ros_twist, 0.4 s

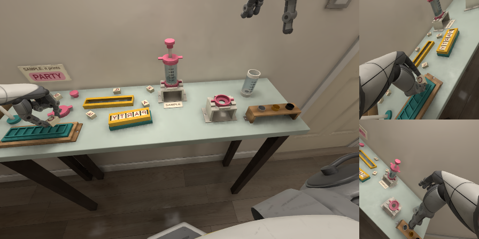R 439 -352 337, 0 0 -100, 100 0 0, 104, tips 9 -10 133, 25 112 135, 7 113 135, -11 113 131. L 565 227 94, 1 0 -100, -75 66 -1, 13, tips 15 -30 134, 16 -70 135, 7 -49 68, -11 -47 60. Base. Camera 127 -28 448, 62 -24 -75, -35 -94 0

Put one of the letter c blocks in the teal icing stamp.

right_twist: {linear: {x: 0.000, y: 0.000, z: 0.000}, angular: {x: 0.00, y: 0.00, z: 0.00}}
right_gripper: {position: 0.104}
right_thumb: {thumb_x: 0.000, thumb_y: 0.000, thumb_z: 0.000}
right_index: {index_x: 0.000, index_y: 0.000, index_z: 0.000}
right_middle: {middle_x: 0.000, middle_y: 0.000, middle_z: 0.000}
right_ring: {ring_x: 0.000, ring_y: 0.000, ring_z: 0.000}
left_twist: {linear: {x: 0.021, y: 0.014, z: -0.030}, angular: {x: 0.00, y: 0.02, z: 0.71}}
left_gripper: {position: 0.000}
left_thumb: {thumb_x: 0.000, thumb_y: 0.000, thumb_z: 0.000}
left_index: {index_x: 0.000, index_y: 0.000, index_z: 0.000}
left_middle: {middle_x: 0.000, middle_y: 0.000, middle_z: 0.000}
left_ring: {ring_x: 0.000, ring_y: 0.000, ring_z: 0.000}
cmd_vel: {linear: {x: 0.000, y: 0.000}, angular: {z: 0.000}}
